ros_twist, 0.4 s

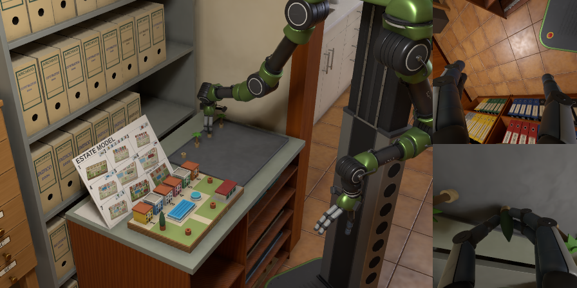R 187 -742 831, 0 0 -100, 62 78 0, 13, tips 0 -15 144, 12 15 146, -12 16 146. L 235 215 923, 43 0 -90, -90 1 -43, 126, tips 0 75 145, 12 -74 147, -12 -74 147. Base. Camera 1261 1211 2095, -42 -74 -52, -87 49 0

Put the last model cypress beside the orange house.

right_twist: {linear: {x: 0.044, y: 0.073, z: 0.125}, angular: {x: 0.00, y: 0.00, z: 0.23}}
right_gripper: {position: 0.000}
right_thumb: {thumb_x: 0.000, thumb_y: 0.000, thumb_z: 0.000}
right_index: {index_x: 0.000, index_y: 0.000, index_z: 0.000}
right_middle: {middle_x: 0.000, middle_y: 0.000, middle_z: 0.000}
left_twist: {linear: {x: 0.000, y: 0.000, z: 0.000}, angular: {x: 0.00, y: 0.00, z: 0.00}}
left_gripper: {position: 0.126}
left_thumb: {thumb_x: 0.000, thumb_y: 0.000, thumb_z: 0.000}
left_index: {index_x: 0.000, index_y: 0.000, index_z: 0.000}
left_middle: {middle_x: 0.000, middle_y: 0.000, middle_z: 0.000}
cmd_vel: {linear: {x: 0.000, y: 0.000}, angular: {z: 0.000}}
